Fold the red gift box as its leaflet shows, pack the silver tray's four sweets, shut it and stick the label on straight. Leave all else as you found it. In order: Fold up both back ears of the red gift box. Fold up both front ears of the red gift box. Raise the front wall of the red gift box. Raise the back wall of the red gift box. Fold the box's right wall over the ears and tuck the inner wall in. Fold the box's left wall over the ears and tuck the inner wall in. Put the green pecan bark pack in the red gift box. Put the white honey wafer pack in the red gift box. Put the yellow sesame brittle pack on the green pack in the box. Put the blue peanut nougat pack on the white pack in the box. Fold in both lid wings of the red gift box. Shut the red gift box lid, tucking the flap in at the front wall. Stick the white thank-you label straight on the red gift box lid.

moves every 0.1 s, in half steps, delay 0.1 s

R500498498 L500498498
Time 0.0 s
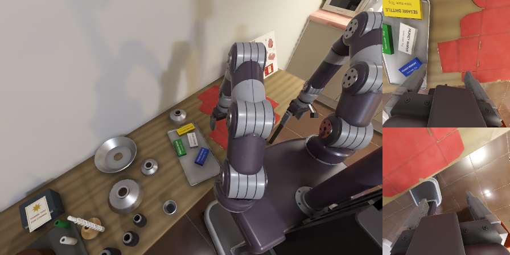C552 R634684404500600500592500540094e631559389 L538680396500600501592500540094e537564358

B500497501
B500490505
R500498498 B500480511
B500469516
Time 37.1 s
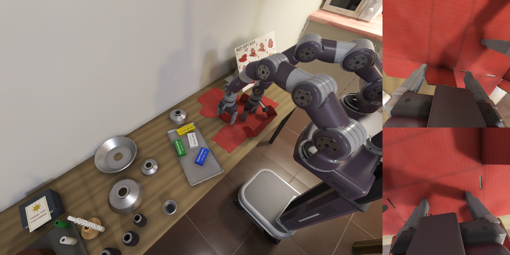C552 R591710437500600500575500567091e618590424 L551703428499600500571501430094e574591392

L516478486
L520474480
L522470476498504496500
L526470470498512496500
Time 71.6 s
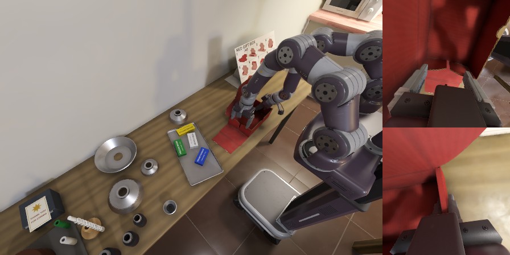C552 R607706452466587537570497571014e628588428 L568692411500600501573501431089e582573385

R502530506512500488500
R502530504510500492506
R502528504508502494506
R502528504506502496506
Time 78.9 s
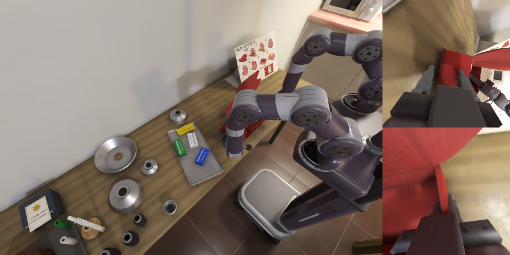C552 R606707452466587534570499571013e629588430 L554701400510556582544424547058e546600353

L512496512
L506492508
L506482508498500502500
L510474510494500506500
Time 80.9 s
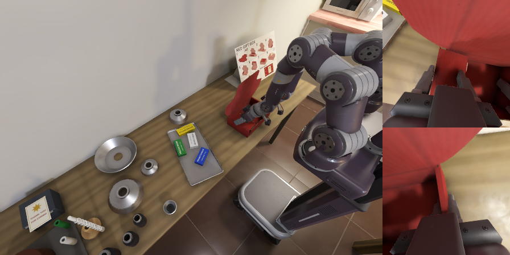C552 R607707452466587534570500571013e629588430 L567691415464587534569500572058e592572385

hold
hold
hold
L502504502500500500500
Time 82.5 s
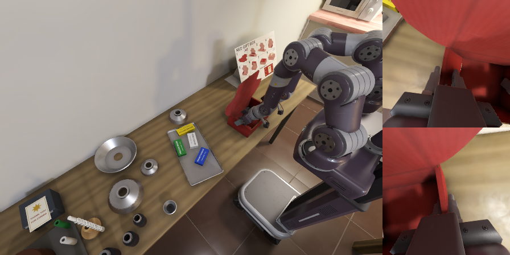C552 R607707452466587534570500571013e629588430 L566696414465586536570500571032e589578386

L496536494
L498536496
L498540494
L496542494
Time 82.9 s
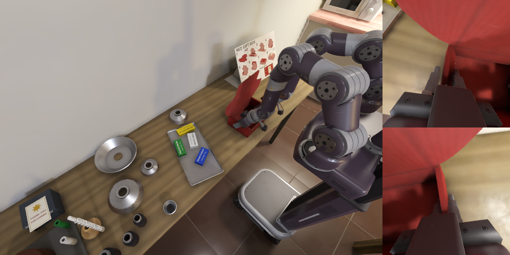C552 R607707452466587534570500571013e629588430 L566701414465586536571499571033e588583388

L496532492
L494524490
hold
hold
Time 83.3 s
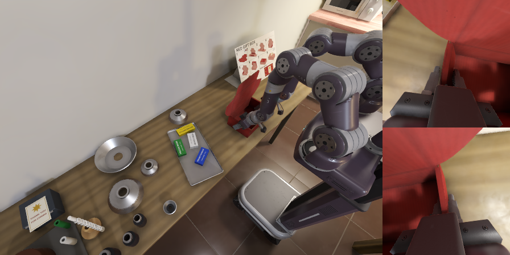C552 R607707452466587534570500571013e629588430 L566704414465586537571498571034e588585389

L496508490494500502466
L498500492
L496496492496498502500
L498496496
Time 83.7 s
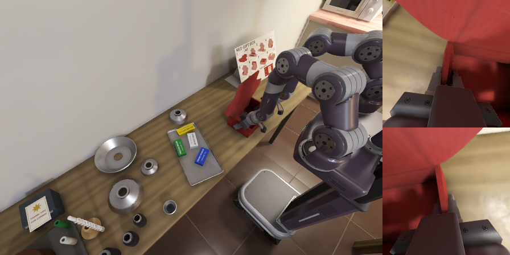C552 R606707452465587534570500572013e629588430 L566703414466586537571497571021e587584388

hold
hold
hold
L500502500
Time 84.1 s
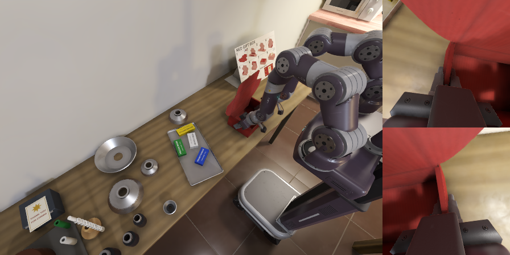C552 R606707452465587534570500572013e629588430 L566703414466587537571498571017e587584388

hold
L500502500
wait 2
L500510500496500504507
L500518500
L500522500496500504507
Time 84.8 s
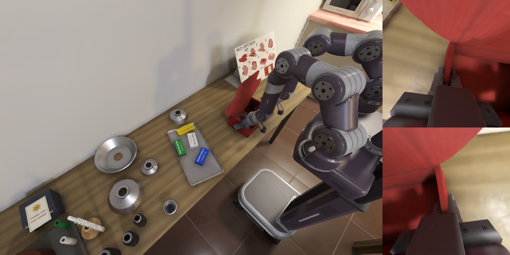C552 R606707452466587534570500572013e629588430 L566704414465586536571499571018e588585389

L502530498
L502528498496500500507
hold
L500514500
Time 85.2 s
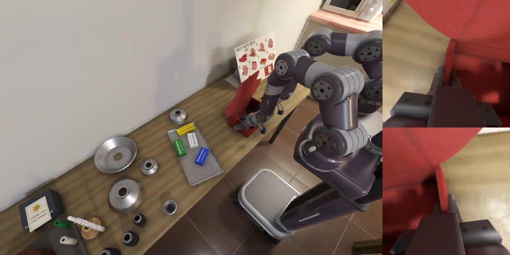C552 R607707452465587534570500572013e629588430 L566706413464586536571500571019e588587390

L500514500498500500500
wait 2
L500504500498500500490
L500496500
L500494500
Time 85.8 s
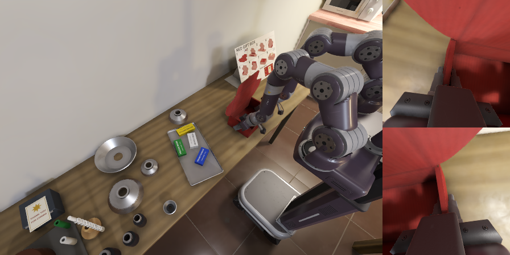C552 R607707452466587534570500572013e629588430 L566706413465587536570499571016e588587390

L500492502498500502492
L500494502500500502493
L502498504500502502493
L502498504500502500493
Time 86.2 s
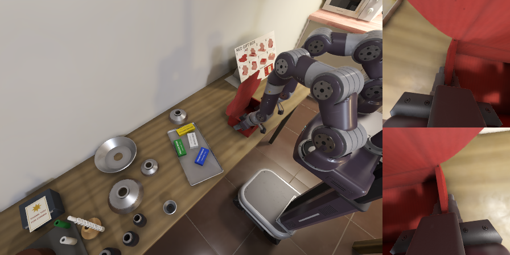C552 R607707452465587534570500572013e629588430 L566705413464587535570501571013e588586390

L502498504500500500494
hold
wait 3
L502506502
L502512502
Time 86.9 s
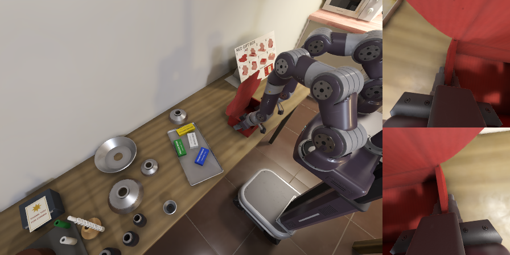C552 R607707452466587534570500572013e629588430 L566706413464587535570500571013e588587390

L502510502
L502510502
hold
hold
L500516502496500506506
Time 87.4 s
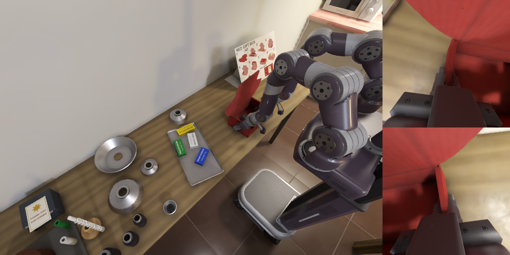C552 R607707452466587534570499572013e629588430 L566706413465587535570500571013e588587390

L498522500490500512500
L496526498486500514500
L496528498488500514506
L498528500490500512506
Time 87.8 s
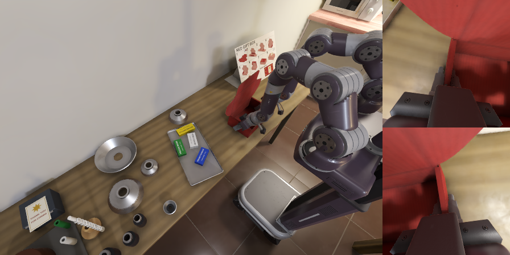C552 R607707452466587534570499571013e629588430 L565707413460587530571508570017e589588392

L498526500494500508506
hold
L500524500496498506506
hold
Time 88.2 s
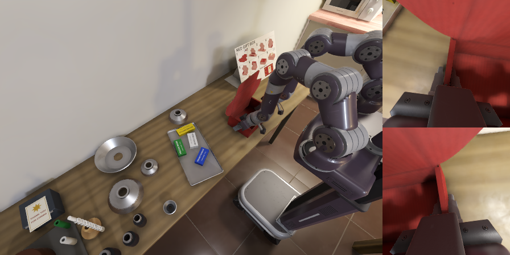C552 R607707452466587534570499571013e629588430 L565707412460587529571509570017e590588392

hold
R500504502502500504522 L502510504506498498537
R504492502 L506494506516500488500
R512468494498498506500 L512466498520506480500
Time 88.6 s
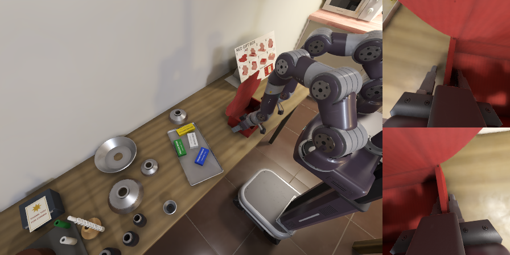C552 R607707452466588534570500571035e630587430 L566707413465587533571502570054e588587390

R522444482494496508500 L520442482518512476500
R528424476490496502500 L526424468506508480500
R532420478488500490500 L524420464490500484500
R532426490476502468500 L512426466466496478500
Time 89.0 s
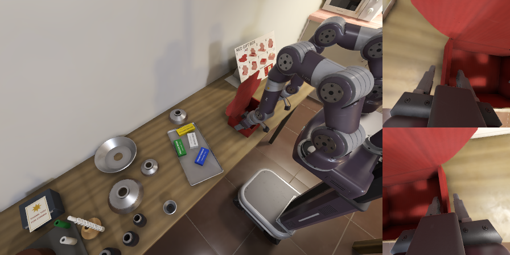C552 R612693448465590528569504572035e637573428 L570693408479590538574489567054e586572380

R534436504461502451500 L500436466448494471500
R536442518459502449500 L481444462446496471500
R542450525465502458500e514468528 L467454458454500475500e488478488
R546466515480502476500 L437480459472508484500
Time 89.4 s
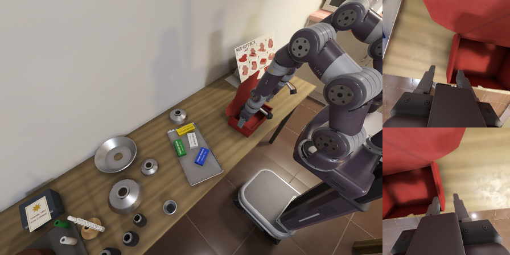C552 R620681451496600504570500571035e642560429 L567681401497600505571499570054e584560374

R548482499492502490500 L409506461488518494500
R550492489498504496500 L391522463498524498500
R552492489500504498500 L386524466500528500500
R550492491500504500500 L384524468500528502500
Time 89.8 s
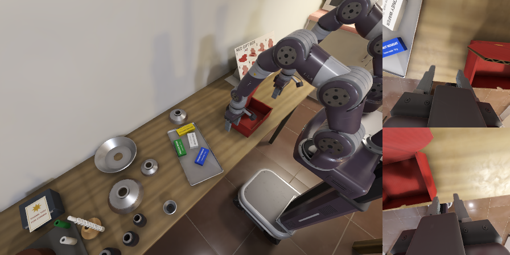C552 R630679450500600500572500569035e647557431 L547684394501600500581499558054e570566370

R548492491500504500500 L384524470500526502500
R542494491500504500500 L386524468500526502500
R538494491500504498500 L388524468500526502500
R534494494 L394522469500524502500
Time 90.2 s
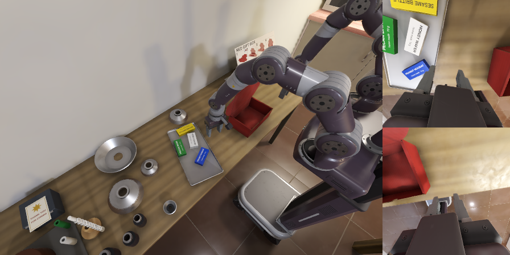C552 R638677448500600500574500567035e652554430 L523689388501600500591499542054e557576366

R530496494500502498500 L404520473500522502500
R526496496500502500500 L420516477500520504500
R522496496 L436512481500516504500
R516498498 L462506489
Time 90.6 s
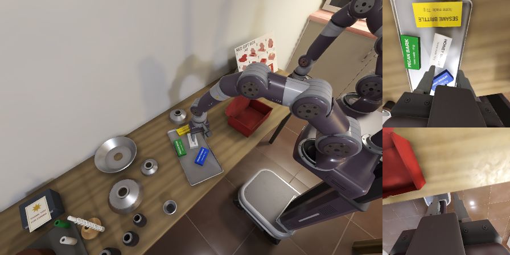C552 R643677447500600500575500566035e656553430 L506693383501600500596499529054e548585362

hold
hold
hold
hold
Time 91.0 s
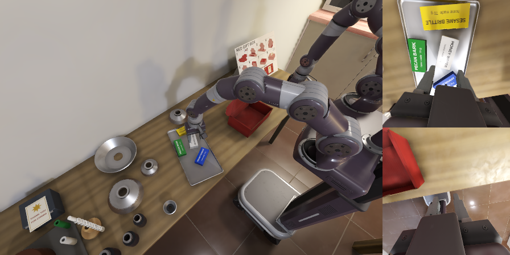C552 R644677447500600500575500566035e656553430 L504694383500600500596500528054e547587361

hold
R504498498 L502498498
hold
R504498498
hold
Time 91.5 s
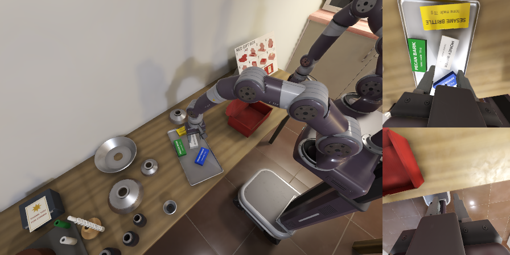C552 R645676447500600500575500566035e656552430 L504694383500600500596500528054e547587361

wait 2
B508504504
B520512512
B531520519
L490506500 B535522521
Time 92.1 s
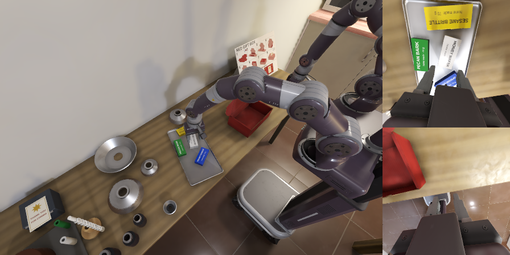C552 R639676448499600500573501568035e646553433 L499692381499600500595501530054e539587361

B530518518
B517510510
hold
hold
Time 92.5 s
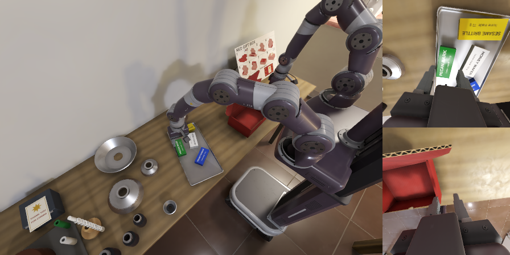C552 R619677451501600500570499571035e634552435 L483695378501600500594499534054e530586359

hold
hold
R490502504
hold
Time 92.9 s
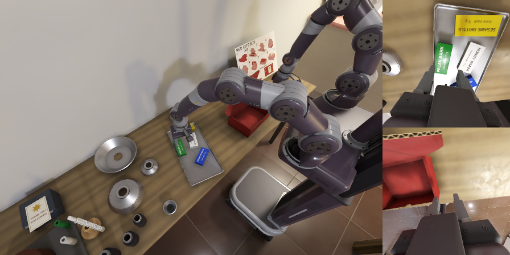C552 R622676451500600500570500571035e634553435 L486693378500600500594500534054e530587359

hold
hold
hold
hold
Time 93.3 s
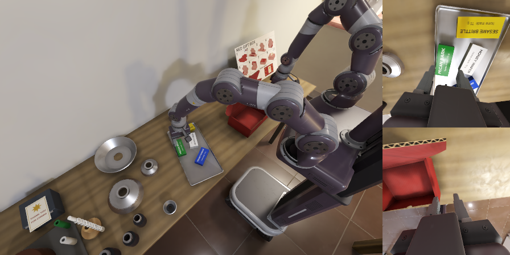C552 R622676451500600500570500571035e634552435 L485693378500600500594500534054e530586359

L490530500
L484560500
L488568498
L496554498
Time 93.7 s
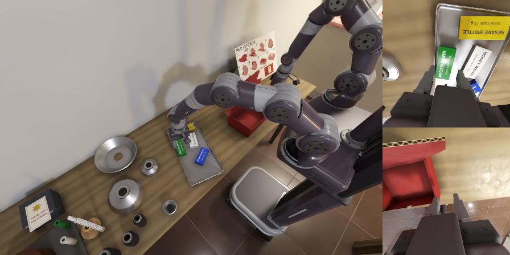C552 R622676451500600500570500571035e634552435 L483701378500600499594500534054e527596360

L502530498
hold
hold
hold
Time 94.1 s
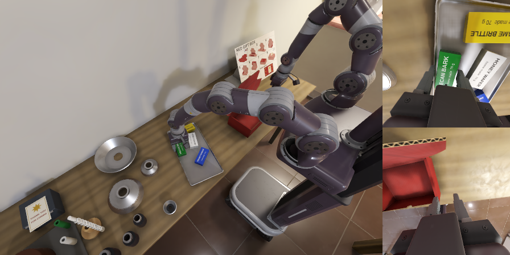C552 R622676451500600500570500571035e634552435 L483707378500600500594500534054e527599360

L502498500500500500496
hold
L502498498502500500496
hold
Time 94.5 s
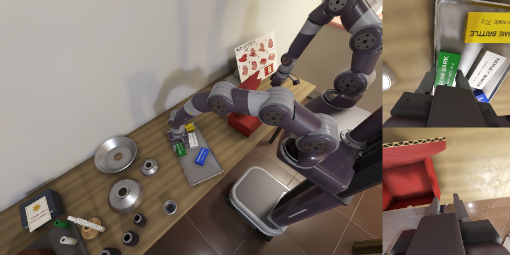C552 R622676451500600500570500571035e634552435 L483707378500600500594500534047e527599360

L502498500500500500496
hold
L502498500500500500496
hold
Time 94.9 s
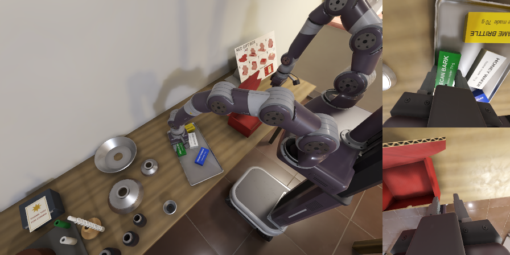C552 R622676451500600500570500571035e634552435 L483707378500600500594500534045e527599360

L502492498
L504456500
L512418502500498500500
L552412515500492500500
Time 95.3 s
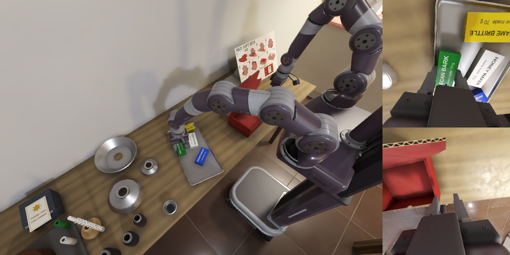C552 R622676451500600500570500571035e634552435 L483702378500600500594500534044e528592359

L596430527500486500500
L627456536500482498500
L637474538500482498500
L641482540500482498500
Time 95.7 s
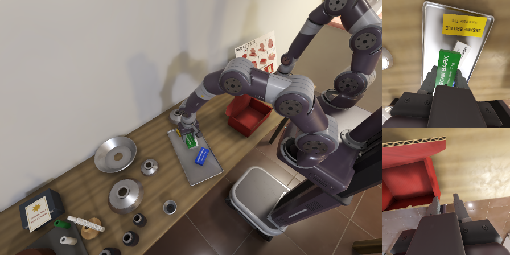C552 R622676451500600500570500571035e634553435 L502690384499600501590501544044e541575364

L639482538500482498500
L639484538500480496500
L641484538500480498500
L641484538500480498500
